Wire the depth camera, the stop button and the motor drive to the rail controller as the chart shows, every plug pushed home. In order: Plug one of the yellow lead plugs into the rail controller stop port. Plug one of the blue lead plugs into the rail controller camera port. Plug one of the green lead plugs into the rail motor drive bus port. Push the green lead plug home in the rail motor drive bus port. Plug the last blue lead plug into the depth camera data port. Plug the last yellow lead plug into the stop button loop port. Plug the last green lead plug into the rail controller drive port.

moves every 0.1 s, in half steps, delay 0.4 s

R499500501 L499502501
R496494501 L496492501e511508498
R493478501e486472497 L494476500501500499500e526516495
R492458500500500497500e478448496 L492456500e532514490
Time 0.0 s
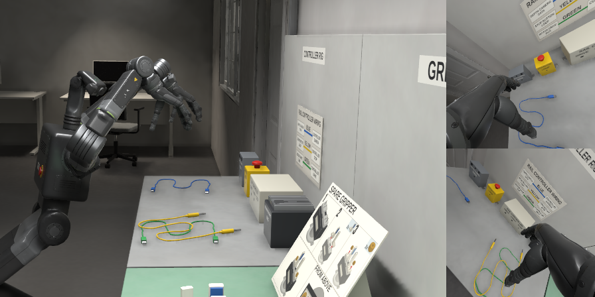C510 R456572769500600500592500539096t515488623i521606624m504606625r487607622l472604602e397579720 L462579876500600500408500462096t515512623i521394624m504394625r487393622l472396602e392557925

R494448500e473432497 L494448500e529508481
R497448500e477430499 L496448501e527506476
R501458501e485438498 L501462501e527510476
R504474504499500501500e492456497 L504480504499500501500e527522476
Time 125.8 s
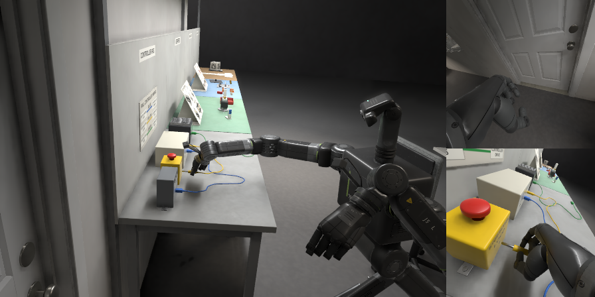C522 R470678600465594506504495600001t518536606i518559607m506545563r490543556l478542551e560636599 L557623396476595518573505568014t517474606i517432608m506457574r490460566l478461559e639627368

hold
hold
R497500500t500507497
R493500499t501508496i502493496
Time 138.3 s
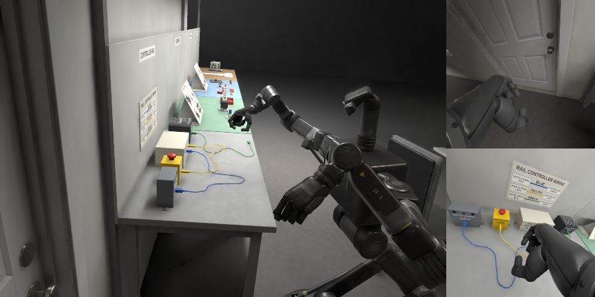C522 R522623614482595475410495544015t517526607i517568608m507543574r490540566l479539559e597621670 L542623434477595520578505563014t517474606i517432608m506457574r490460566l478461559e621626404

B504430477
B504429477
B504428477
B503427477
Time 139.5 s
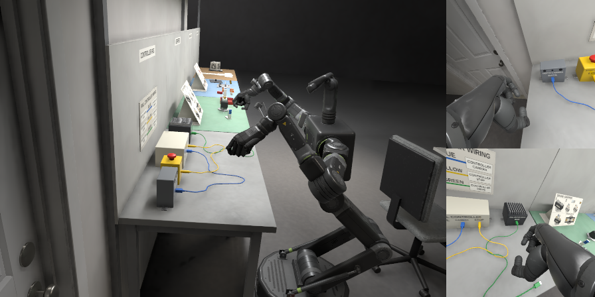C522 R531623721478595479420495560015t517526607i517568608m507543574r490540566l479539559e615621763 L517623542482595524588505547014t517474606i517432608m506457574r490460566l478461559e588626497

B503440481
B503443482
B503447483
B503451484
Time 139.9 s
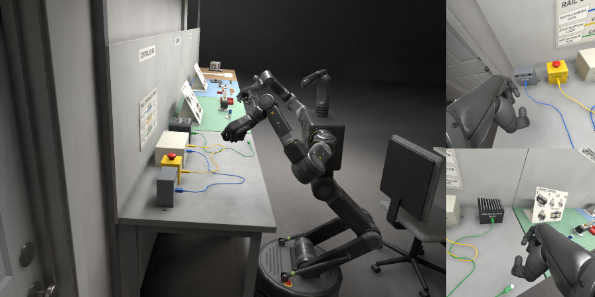C522 R539623756477595480424495565015t517526607i517568608m507543574r490540566l479539559e625621792 L513623578483595525591505541014t517474606i517432608m506457574r490460566l478461559e581626529

B502456486
B502460488
B502466489
B502472491
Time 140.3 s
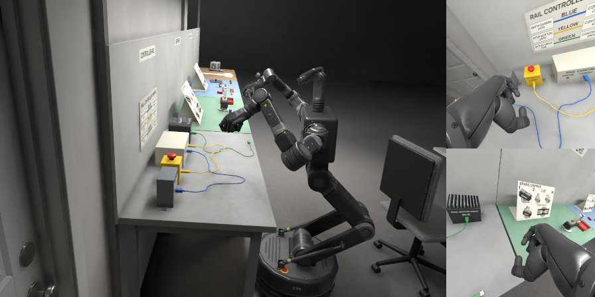C522 R547623785476595482428495569015t517526607i517568608m507543574r490540566l479539559e634621815 L512623608484595525593505536014t517474606i517432608m506457574r490460566l478461559e577626554

B502476492
B501482494
B501488496
B500494498
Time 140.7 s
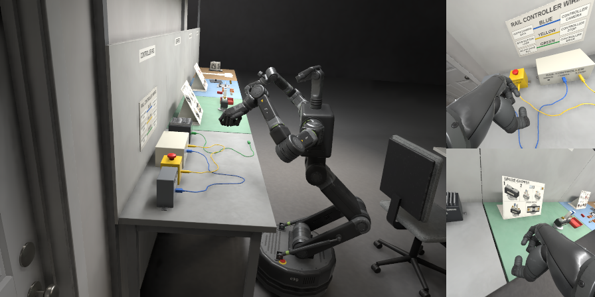C522 R553623804475595482430495572015t517526607i517568608m507543574r490540566l479539559e641621829 L512623628485595526594506533014t517474606i517432608m506457574r490460566l478461559e576626570

hold
hold
hold
hold
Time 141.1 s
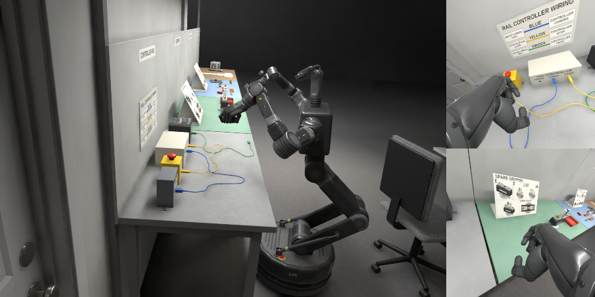C522 R556623812475595483431495573015t517526607i517568608m507543574r490540566l479539559e643621835 L512623637486595526595506532014t517474606i517432608m506457574r490460566l478461559e575626577

hold
L506508511
L509514522500502500500
L517526543500504500500
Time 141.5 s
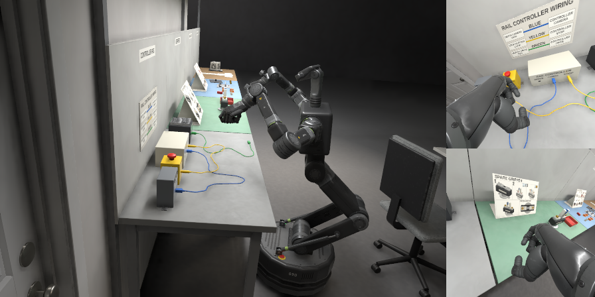C522 R556623811475595483431495573015t517526607i517568608m507543574r490540566l479539559e644621835 L512623636486595526595505532014t517474606i517432608m506457574r490460566l478461559e575626577

L523536561503506500500
L531546582503506500500
L532554595503508500500
L529558602501508501500
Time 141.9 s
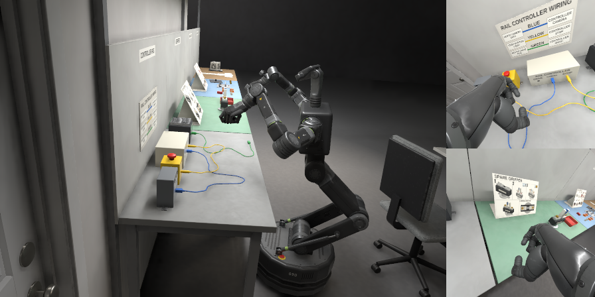C522 R556623811475595483431495573015t517526607i517568608m507543574r490540566l479539559e644621835 L513625639486595526595505531014t517474606i517432608m506457574r490460566l478461559e574627578

L523562602503508500500
L516564604503508500500e440520562
L513564604503510500500e443520565
L517560603501510501500
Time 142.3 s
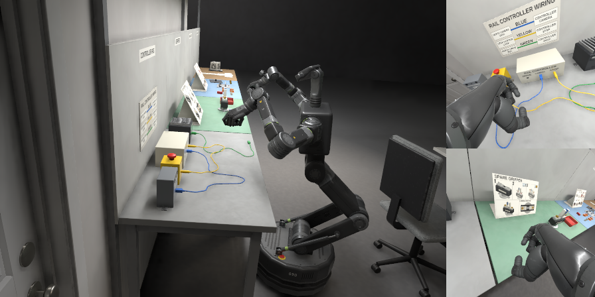C522 R556623812475595483431495573015t517526607i517568608m507543574r490540566l479539559e644621835 L519633655487595528596505527014t517474606i517432608m506457574r490460566l478461559e566629583

L527556601503508500500
L543552599503508500500e450518581
L552546597503508500500e454500583
L561542596501508501500e456482587
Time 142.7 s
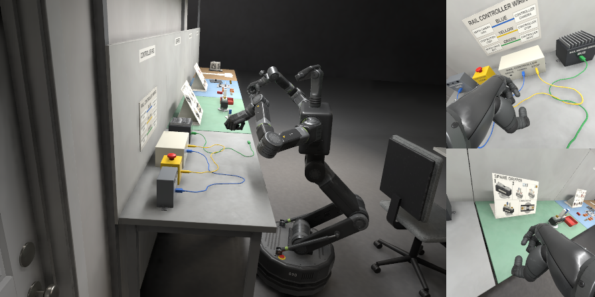C522 R556623812475595483431495573015t517526607i517568608m507543574r490540566l479539559e644621835 L521645676488595530598505521014t517474606i517432608m506457574r490460566l478461559e555634596

L564542596501506501500e457464591
L561546596503506500500e463468596
L554550595503508500500e470474600
L548558596503508500500e478488604
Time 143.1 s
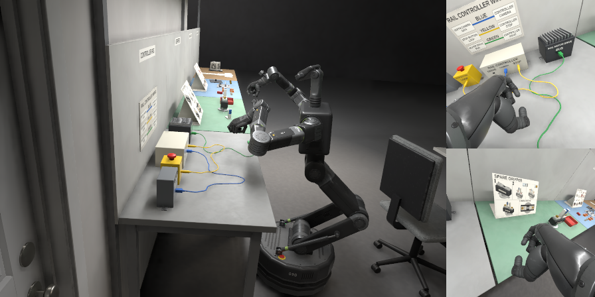C522 R556623812475595483431495573015t517526607i517568608m507543574r490540566l479539559e644621835 L529655695490594532599505516014t517474606i517432608m506457574r490460566l478461559e546635612

L542558593503508500500e485504603
L536556585503508500500
L530548571
L522534550501504501500
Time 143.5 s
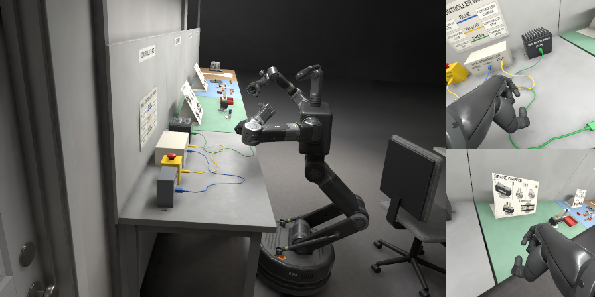C522 R556623812475595483431495573015t517526607i517568608m507543574r490540566l479539559e644621835 L540664714491594533599505512014t517474606i517432608m506457574r490460566l478461559e540630631

L516524533
L506512514
hold
L501502499
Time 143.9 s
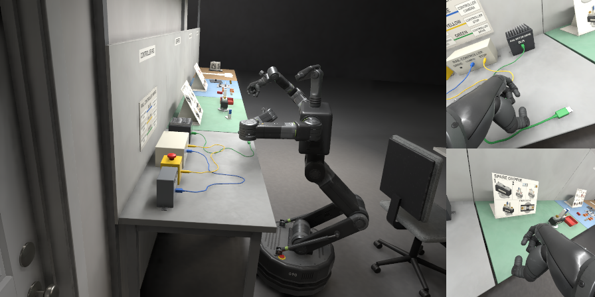C522 R556623812475595483431495573015t517526607i517568608m507543574r490540566l479539559e643621835 L547674731492593535600505508014t517474606i517432608m506457574r490460566l478461559e539635647

hold
hold
hold
hold
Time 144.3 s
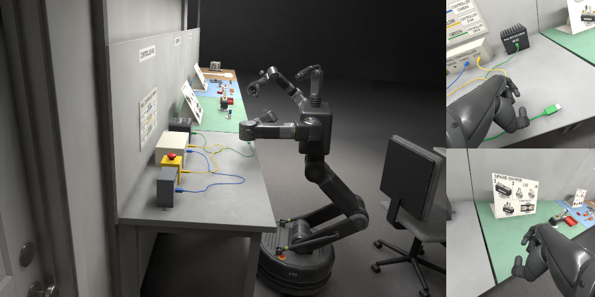C522 R556623812475595483431495573015t517526607i517568608m507543574r490540566l479539559e643621835 L548676734492593535600505507014t517474606i517432608m506457574r490460566l478461559e539636650

L501500496
hold
hold
L501500499
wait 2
L505508510
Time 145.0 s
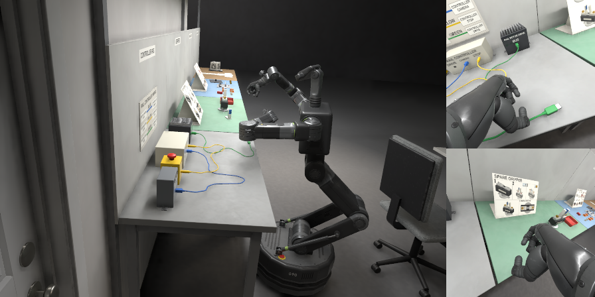C522 R556623812475595483431495573015t517526607i517568608m507543574r490540566l479539559e643621835 L548675734492593535600505507014t517474606i517432608m506457574r490460566l478461559e539636650

L511516524
L520528546501498499500e507510555
L525536561
L524544563501496499500
L521546549
L513544528
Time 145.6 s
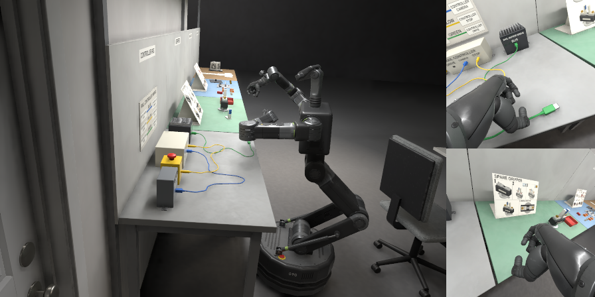C522 R556623812475595483431495573015t517526607i517568608m507543574r490540566l479539559e643621835 L550677737493593535600505507014t517474606i517432608m506457574r490460566l478461559e540637655

L506538511
L500528500
L501516499
hold
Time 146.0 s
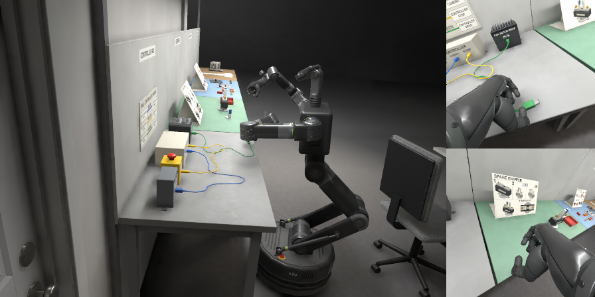C522 R556623812475595483432495573015t517526607i517568608m507543574r490540566l479539559e643621835 L554685748493593535599504509014t517474606i517432608m506457574r490460566l478461559e543642666

L501504499
hold
hold
Lt500496501i501505500
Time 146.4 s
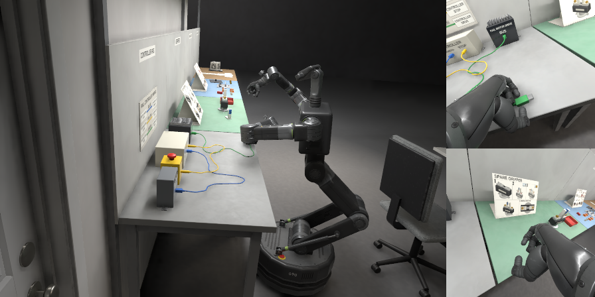C522 R556623812475595483431495573015t517526607i517568608m507543574r490540566l479539559e643621835 L554690749493593536599504509014t517473606i517432608m506457574r490460566l478461559e543644666

hold
Li501505500
Lt500498500i501505500
Li500505500
Lt500498500i500505500
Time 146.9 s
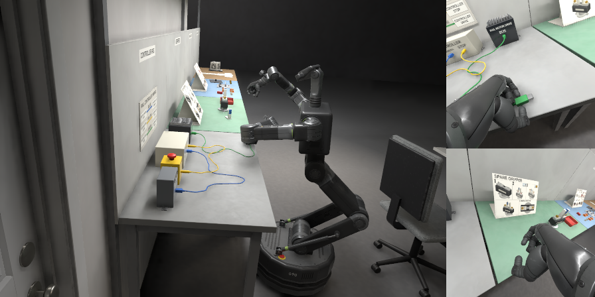C522 R556623812475595483431495573015t517526607i517568608m507543574r490540566l479539559e643621835 L554690749493593536600504509009t518471606i518436608m506457574r490460566l478461559e543645666

Lt500501500i500501500
Lt500498499i501502498m500500499r500500499
Lt500496498i501504497m500500497r500500497l501500498
Lt500495498i501505497
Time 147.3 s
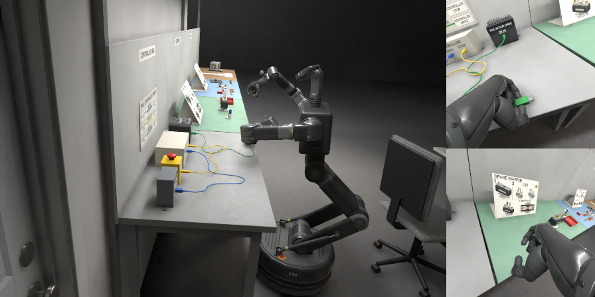C522 R556623812475595483431495573015t517526607i517568608m507543574r490540566l479539559e643621835 L554690749493593536599504509006t518469606i519441608m507457574r490460566l478461559e543645666

Lm500500497r500500497l501499497
Li500505498m500500497r500500497
Lt499499500i500504499m500500497r500500497l500500498
Lm500500497r500500497l500500498
Lt499498499i501505498m500500497r500499498l500500498
L500502497t499496498i501506497l500499498
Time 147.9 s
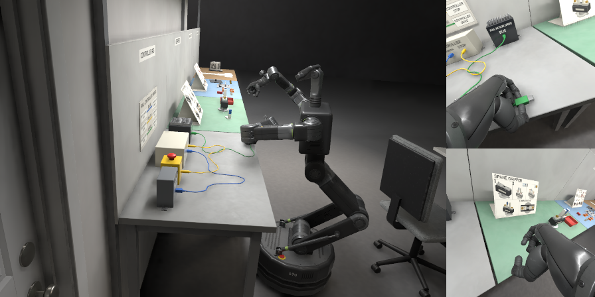C522 R556623812475595483431495573015t517526607i517568608m507543574r490540566l479539559e643621835 L554690749493593536599504509004t518467606i518440608m507457570r490460562l479460556e543645666

L500496497t500492496i502510495m500499498r499499499e499488504
L500488497t501488494i503514493m500499498r499499498l500499499
L498472496500498500500t500492496i502510495m500499498l500499498
L497456492500496500500t500495497i500507496m500499498r500499498
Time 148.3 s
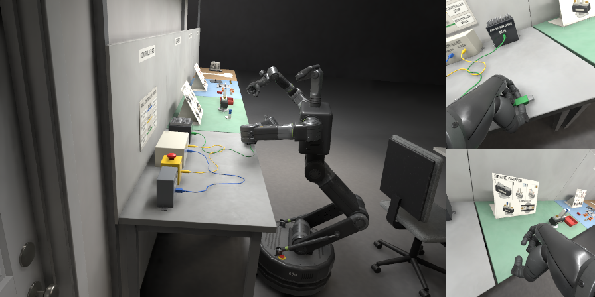C522 R556623812475595483431495573015t517526607i517568608m507543574r490540566l479539559e643621835 L554690749493593536599504509004t518467606i518441608m507457566r491460559l479460553e543645666

L488442478500492500500m500499498
L476436461500486500500r500499499e488444478
L461436439500476500500r500499499e484412461
L450438424500468500500e486388450
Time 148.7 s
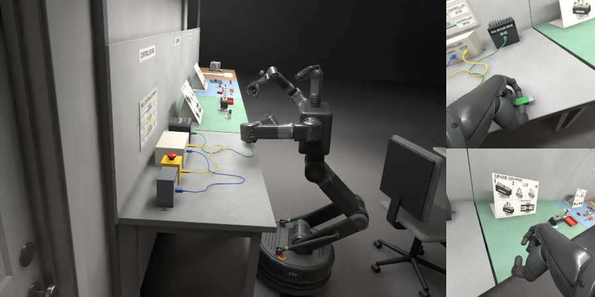C522 R556623812475595483431495573015t517526607i517568608m507543574r490540566l479539559e643621835 L554685748492593535599504510004t518467606i519441608m507455564r490459557l478458552e542641666

L444446413499464501500t500494496i501508495r500499499e493398442
L441450408497462500500t501492496i502510495e498404434
L439460406499462499500t501491495i502511494e505416432
L436470404499460499500t501489494i502512493e508432429
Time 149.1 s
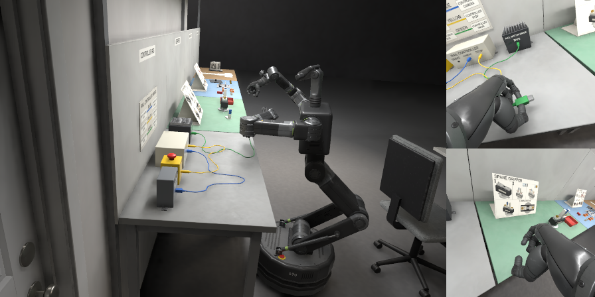C522 R556623812475595483431495573015t517526607i517568608m507543574r490540566l479539559e643621835 L547673738488593534597504524005t518467606i519441608m507455563r490458556l478458551e540627659

L433484401500458500500t501488494i502513492e508458429
L433492398499458501500t501489494e511464432
L433498398499456499500t501491495i500511493e511474432
L432498397499456499500t501492495i493509494e513484436
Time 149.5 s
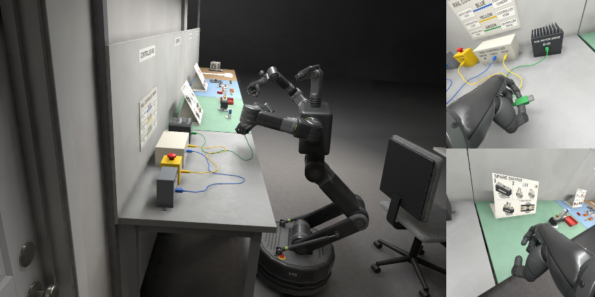C522 R556623812475595483431495573015t517526607i517568608m507543574r490540566l479539559e643621835 L535664720480593529588504548005t518467606i519441608m507455563r490457556l478458551e540611646

L432502397499456499500t503490495i494510494e510502436
L432502400499458501500t502495497i498507496e510508442
L432504397499458501500t501495497e512510443
L430502398499458501500e512510449
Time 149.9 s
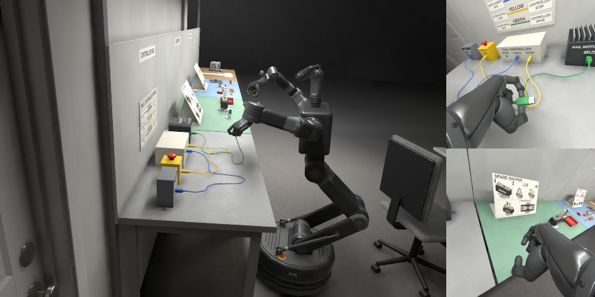C522 R556623812475595483431495573015t517526607i517568608m507543574r490540566l479539559e644621835 L521663701473594522571504571004t517467606i521441608m507455563r490457556l478458551e542607632

L432508400500458500500e512508454
L433516401499458499500
L435524402500458500500i501507497
L435534402500458500500
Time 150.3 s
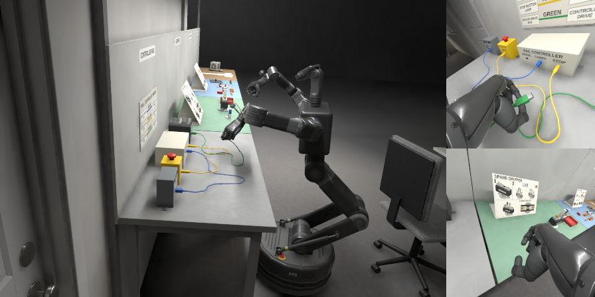C522 R556623812475595483431495573015t517526607i517568608m507543574r490540566l479539559e644621835 L508663681467594513548504587005t519467607i518441608m507455563r490457556l478458551e545609621

L436538407500460500500e503520481
L435542414499464501500t500493496i502509495
L437542429499472501500t500491495i502510494
L442542447500478500500t500490495i502511494
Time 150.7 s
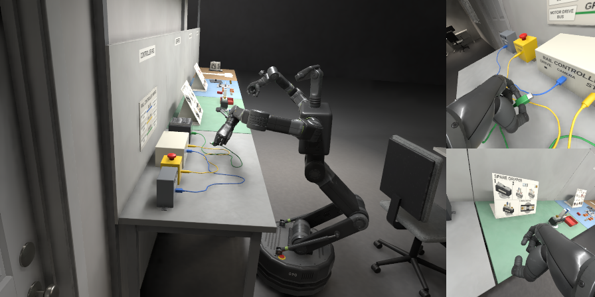C522 R556623812475595483431495573015t517526607i517568608m507543574r490540566l479539559e643621835 L495667662466594504522504597005t519467606i518441608m507455563r490457556l478458551e546613614

L452534470500486500500t500489494i502512493
L461528483t500487493i503514492
L476518494
L486510498t500491495i502510494
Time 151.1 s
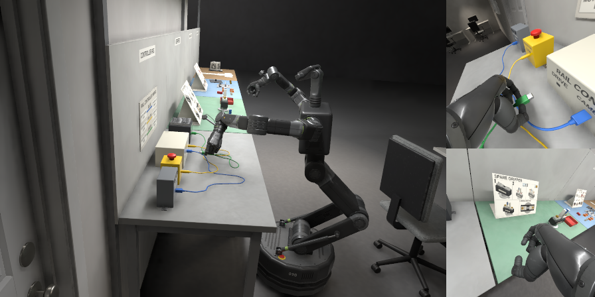C522 R556623812475595483431495573015t517526607i517568608m507543574r490540566l479539559e644621835 L482675647466594497502504600004t519467606i518441608m507455563r490457556l478458551e545617614

Lt499495497i501507496
hold
hold
hold
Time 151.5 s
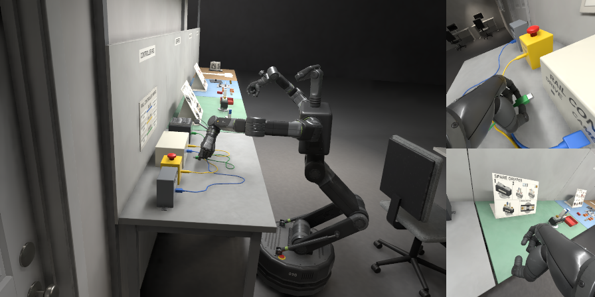C522 R556623812475595483431495573015t517526607i517568608m507543574r490540566l479539559e644621835 L476679645466594495499505600005t519467606i518441608m507455563r490457556l478458551e544620617

L501500499
hold
hold
L493500502500502500500
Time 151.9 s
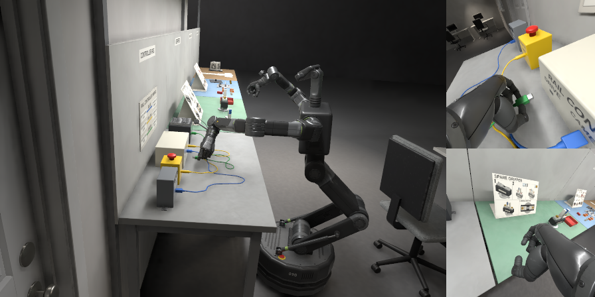C522 R556623812475595483431495573015t517526607i517568608m507543574r490540566l479539559e644621835 L476679645466594495499505600005t518467606i518441608m507455563r490457556l478458551e544620617

L483500504
L472502507501506499500
L465502509500508497500
L466500507
L472500504e494498524
L477500501e495498520
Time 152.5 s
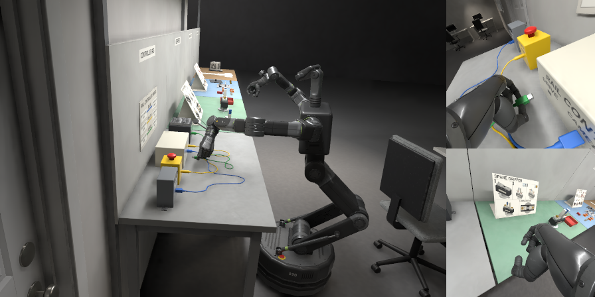C522 R556623812475595483431495573015t517526607i517568608m507543574r490540566l479539559e644621835 L474679646466594496500505600005t518467607i518441608m507455563r490457556l478458551e543620619

L480500498e496500516
L486502498e498502511
L490502499e499498510
hold
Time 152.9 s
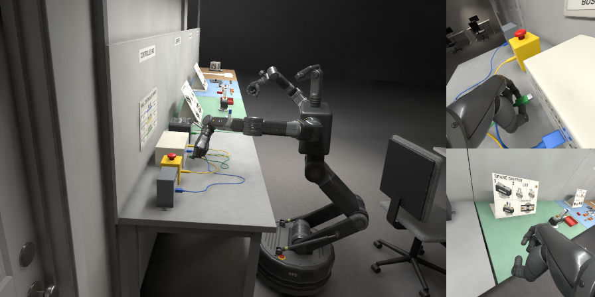C522 R556623812475595483431495573015t517526607i517568608m507543574r490540566l479539559e644621835 L467679647468595497503505600005t518467607i518441608m507455563r490457556l478458551e542621624

Lt501494497i502509496
L499502499t501492496i502510495
Lt501491495i502511494
Lt501490494i502512493
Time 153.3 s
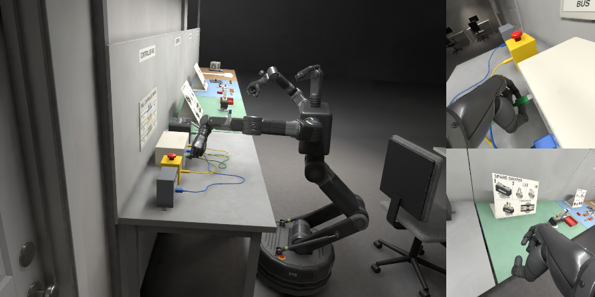C522 R556623812475595483431495573015t517526607i517568608m507543574r490540566l479539559e644621835 L465679647468595497503505600005t518467606i518441608m507455563r490457556l478458551e541621626

Lt501488494i503514492
L497500500t502484491i504517489
L494500500t502483490i504518488
L492500500t502482490i504519488
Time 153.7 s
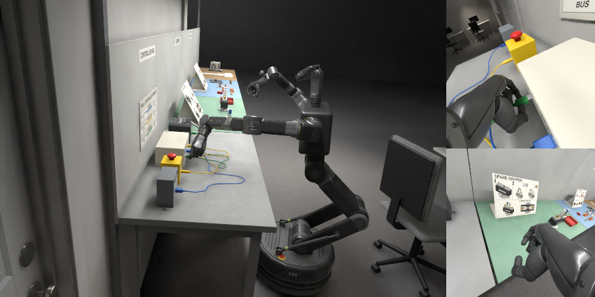C522 R556623812475595483431495573015t517526607i517568608m507543574r490540566l479539559e644621835 L465679647467594497503505600005t517467606i518441608m507455563r490457556l478458551e541621626

L489502500
L490502502
L493500502
hold
